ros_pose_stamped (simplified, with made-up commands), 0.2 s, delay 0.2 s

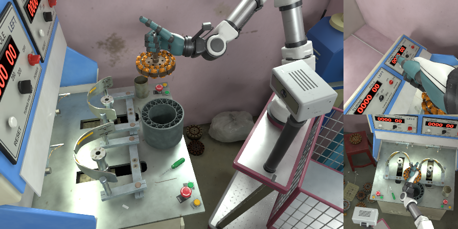R 711 347 492, 21 97 11, 97 -21 8, 0, tips 64 96 80, 23 44 55, 5 44 52, -13 42 48. Camera 283 829 877, 38 -57 -73, -83 -56 0
pose: {position: {x: 0.7112, y: 0.3472, z: 0.4917}, orientation: {x: -0.502, y: -0.440, z: -0.596, w: 0.446}}
gripper: {position: 0.0000}
thumb: {thumb_x: 0.0639, thumb_y: 0.0960, thumb_z: 0.0796}
index: {index_x: 0.0230, index_y: 0.0439, index_z: 0.0554}
middle: {middle_x: 0.0053, middle_y: 0.0437, middle_z: 0.0515}
ring: {ring_x: -0.0128, ring_y: 0.0423, ring_z: 0.0480}

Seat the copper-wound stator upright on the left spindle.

pose: {position: {x: 0.7162, y: 0.3652, z: 0.4654}, orientation: {x: -0.501, y: -0.451, z: -0.590, w: 0.444}}
thumb: {thumb_x: 0.0609, thumb_y: 0.0970, thumb_z: 0.0796}
index: {index_x: 0.0229, index_y: 0.0463, index_z: 0.0556}
middle: {middle_x: 0.0052, middle_y: 0.0477, middle_z: 0.0523}
ring: {ring_x: -0.0130, ring_y: 0.0445, ring_z: 0.0457}
